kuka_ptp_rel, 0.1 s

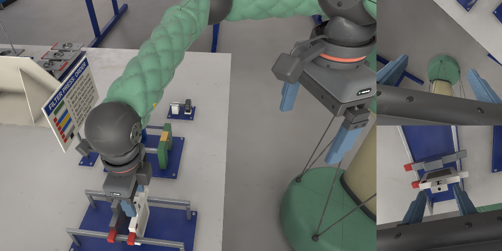R joints 95 7 -97 63 -83 86 -99, 931 127 166, 0 0 -100, -42 -91 0, 50. L joints 114 54 -93 118 110 -98 65, 641 226 379, 0 0 -100, 0 -100 0, 110. Torso joints 580. Camera 899 465 674, -19 -70 -68, -96 29 -3

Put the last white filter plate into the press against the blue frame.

R: PTP_REL {A1 -0.39, A2 -0.02, A3 -0.19, A4 -0.11, A5 -0.23, A6 -0.37, A7 -0.08}
